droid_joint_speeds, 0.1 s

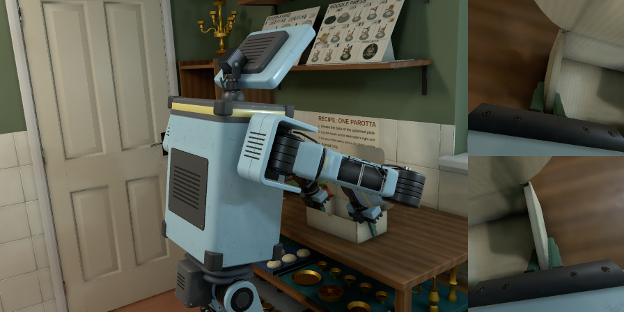R joints 77 33 -95 103 43 -71 76, 477 -128 22, 41 2 -91, 6 -100 1, 9. L joints 77 30 -96 105 40 -76 87, 465 112 25, 44 3 -90, 5 -100 0, 9. Torso joints 510. Base. Camera -680 -1137 650, 50 84 -21, 85 -53 -7

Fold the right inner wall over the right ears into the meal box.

[0.00, 0.01, 0.00, 0.02, -0.01, -0.01, 0.01, 0.78, 0.00, 0.01, 0.00, 0.02, -0.01, -0.01, 0.01, 0.78, 0.000, 0.000, 0.000, 0.00]
